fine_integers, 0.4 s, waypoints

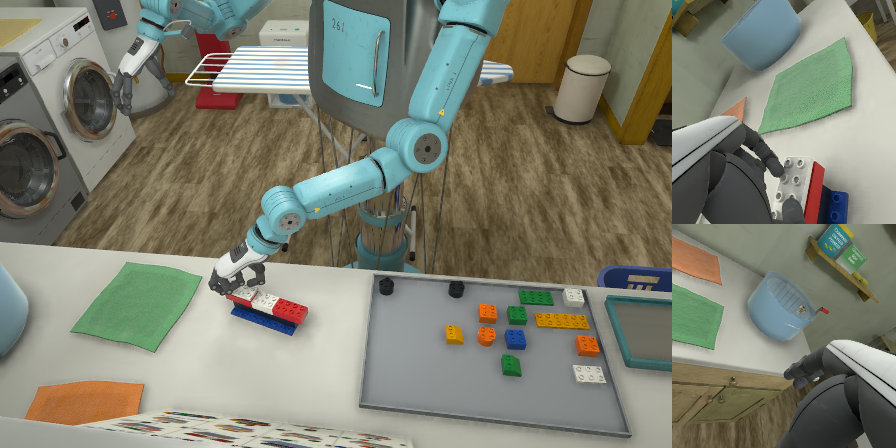R 475 -308 283, 0 0 -100, 100 0 0, 96, tips 15 -12 123, 21 106 124, 4 106 125. L 570 128 51, 3 -1 -100, -92 38 -3, 16, tips 17 -26 106, 17 -67 108, 7 -45 63. Base. Camera 823 729 794, -48 -56 -68, -73 68 -5
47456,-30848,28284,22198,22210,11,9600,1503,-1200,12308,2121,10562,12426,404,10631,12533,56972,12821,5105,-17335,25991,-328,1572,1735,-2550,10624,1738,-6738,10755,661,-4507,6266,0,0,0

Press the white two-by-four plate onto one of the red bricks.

47603,-30822,28218,22203,22220,-9,9600,1500,-1198,12309,2123,10560,12426,403,10630,12534,56329,13195,2877,-17418,26110,25,29,1832,-3556,10288,1926,-5754,10403,661,-4508,6302,-2,12,1
